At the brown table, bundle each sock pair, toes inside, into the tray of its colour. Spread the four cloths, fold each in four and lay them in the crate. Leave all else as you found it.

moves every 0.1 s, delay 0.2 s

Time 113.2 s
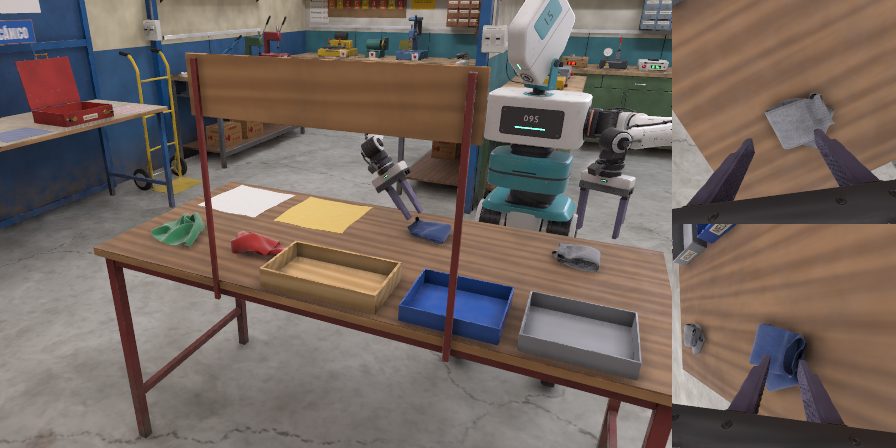C523 R566663660551579465436562546041e548600756 L686653597500600500431501572090e759582615

R505489495510502512500
R505490495510503512509
R507492494509504512500
R508493493509505512510
R509494492509505511500
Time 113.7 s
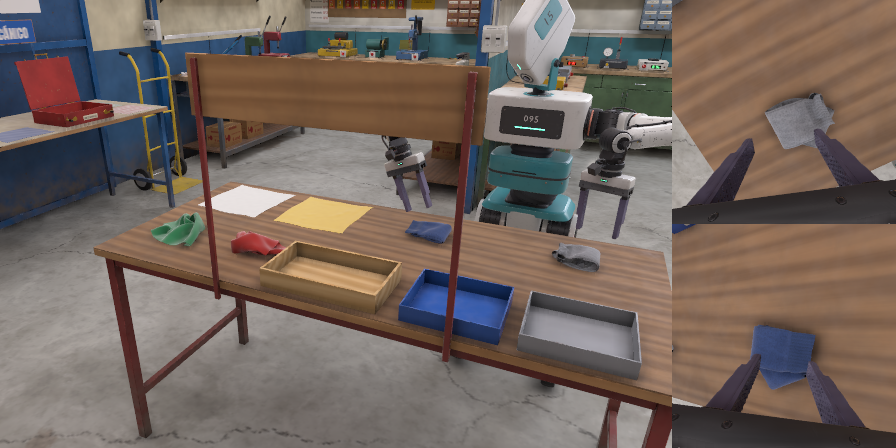C523 R568657657530593480427536558069e548593746 L686653597500600499431501572090e759582615

R511495491508505511507
R511496492507505510500
R510497493507505509504
R508498494505504507500
R506500496503502504500
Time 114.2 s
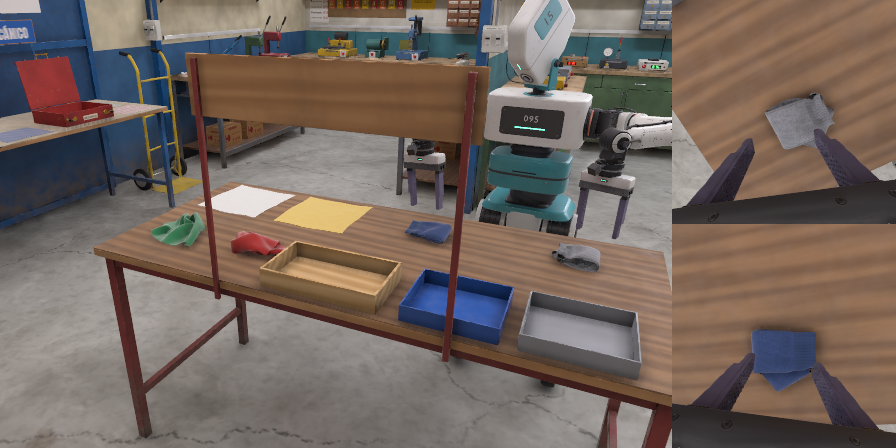C523 R573653653508600494428510569086e550587730 L686653597500600499431501572090e759582615

R503500498502501502500
hold
hold
hold
R500501500499498500500 L500501500500502501500
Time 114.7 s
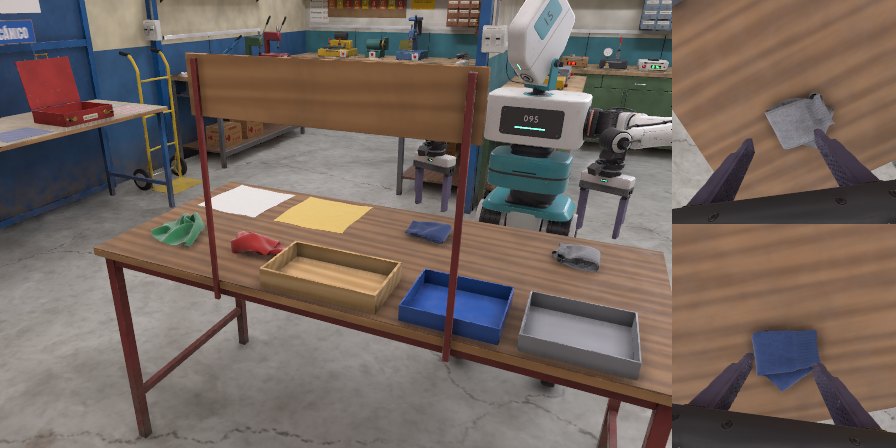C523 R576653651500600500431500573090e552585722 L686653597500600499431501572090e759582615

R501502500498496500503 L499501500500505502503
R501502499497493500500 L499502500500507503500
R501503499496492500505 L499503500500509504506
R502504499496490500500 L499504501500512504500
R501504499495489501503 L499503501500514505500
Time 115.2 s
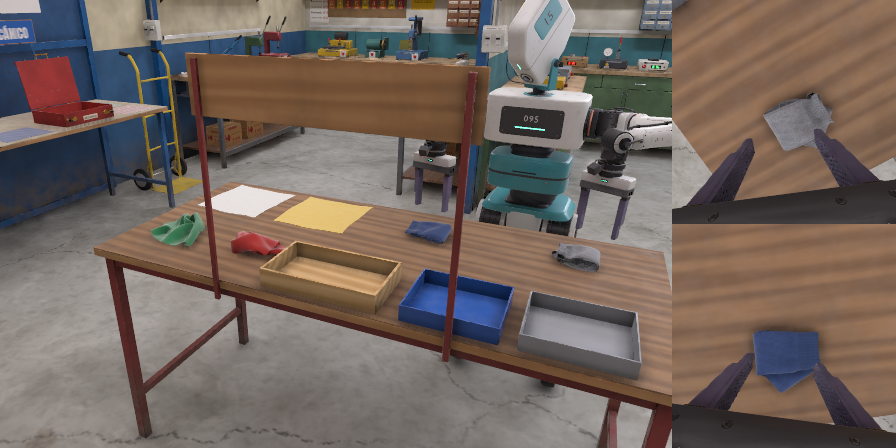C523 R576654651500600497427502568092e552586723 L686654597497600500436499577090e760583615

R501504499495488501500e497500510 L499503500500514505500
R502504500495488501503 L499504501500513505505
R502504499495489501500 L499504501500513505500
R502504499495489500500 L498504501500514506503
R501504499495488500500 L498504501500514506500
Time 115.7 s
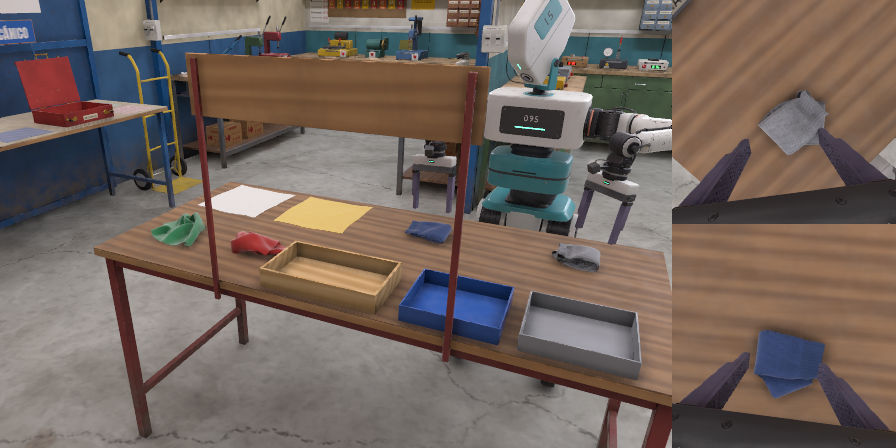C523 R577656650500599488414506551101e550587728 L685656598489599502457494590101e765586617

R501504500495488501505 L499503501500514505503
R502504500495489501500 L499503501500514505500
R503504499495489500503 L499504501500513505500
R502504499495489500500 L499504501500513505500
R502504500495488501500 L499503501500514505505
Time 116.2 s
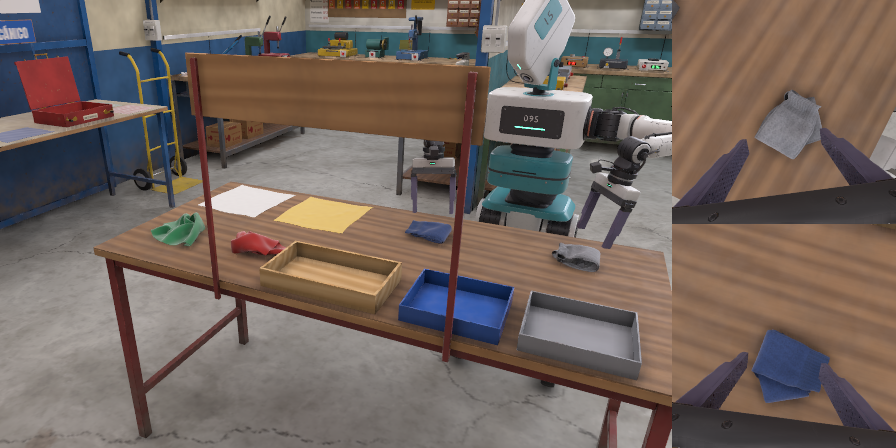C523 R578658650502598479405508530106e549590734 L685658598479598506484490598107e769589619

R502504500495488501500 L499503501500514506500
R502504499495489501505 L499503501500513506500
R502504499495489501500 L500504502500513505500e501501501
R503504499495488500503 L499504502500514505505e500501500
R502504500495489500500 L499503501500514505500e500502500
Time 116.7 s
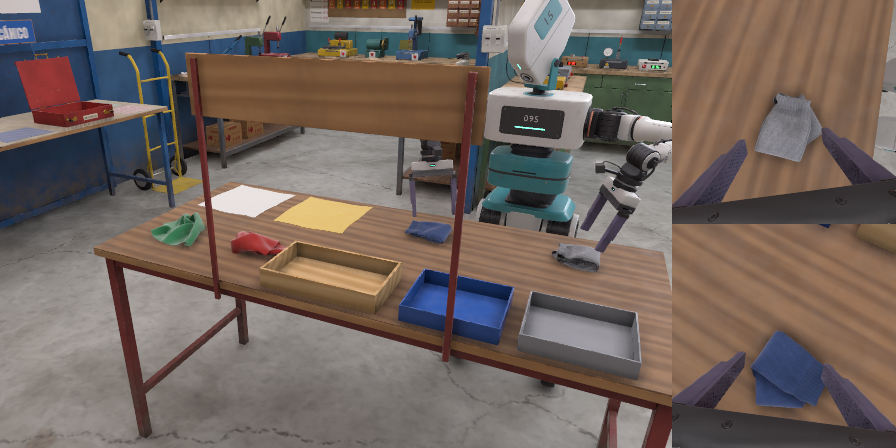C523 R579660649506595470401509507114e548592740 L684660599472595513511490599112e772591620

R502504500495489500500 L500503501500514505503
R502504500495488501500 L499503502500514505500
R503503500494488501505e499501509 L499504502500513505503
R503503500494489501500 L500504502500513505500
R503504500495489500503 L500503502500514506500
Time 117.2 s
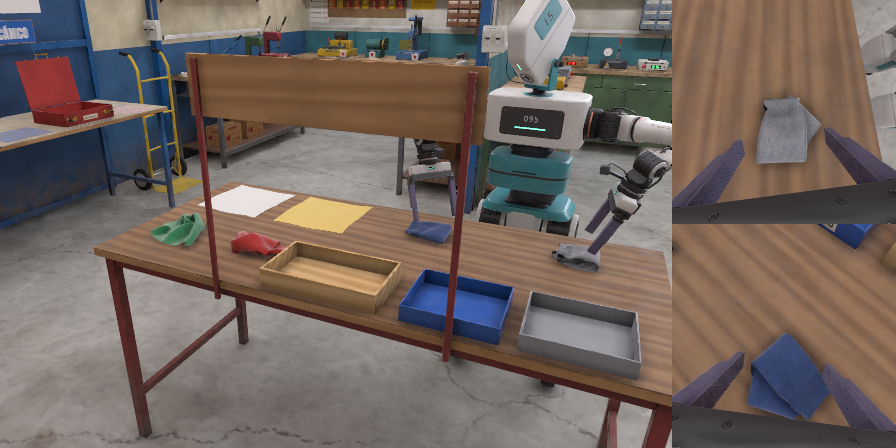C523 R581663649513592463402507483117e548595745 L684661600467592522539492592120e771592620

R502504500495489500500 L500503502500514505500
R502504500495489501500 L500503502500513505504
R503503500496489501500 L500503502500512505500
R502503500496491500503 L500503501500511504500
R501502500497494500500 L500502501500508503500
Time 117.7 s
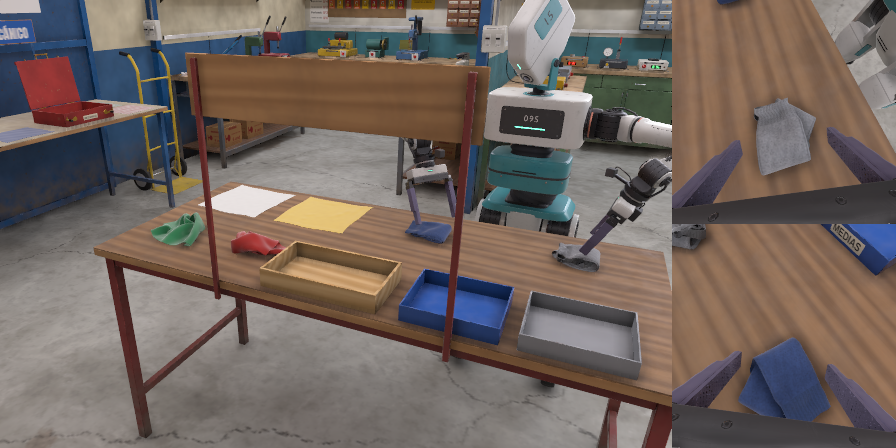C523 R582665649520588458408503462125e548596750 L683663601465588531562497579127e770595619

R501502500498496500500 L500501500500505502500
L500501500
R500500500500499500500
hold
hold
